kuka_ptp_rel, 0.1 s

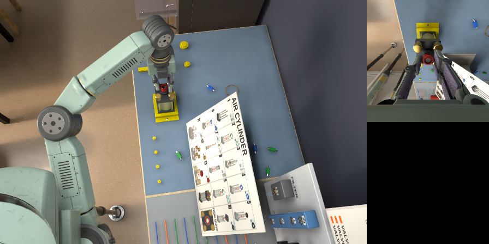R joints -102 109 80 72 66 108 -65, 483 485 1018, 0 -15 -99, 100 -1 0, 31. Torso joints 617. Base. Camera 466 32 1938, 7 32 -95, 99 -14 2

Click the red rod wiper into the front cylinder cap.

PTP_REL {A1 -1.10, A2 0.57, A3 -0.19, A4 2.65, A5 1.14, A6 -1.66, A7 -0.95}
